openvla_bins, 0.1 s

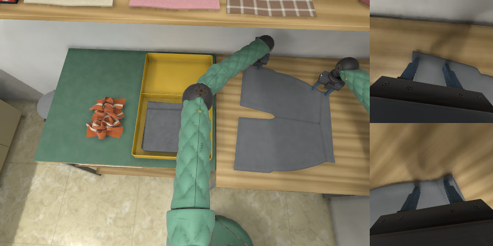R 742 -179 1166, 0 37 93, 87 46 -19, 60. L 391 -329 1228, 3 23 97, 98 20 -8, 60. Base. Camera 1046, -1 -37 -93

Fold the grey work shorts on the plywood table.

128 128 129 128 128 128 139 128 129 129 128 128 128 139 128 128 128
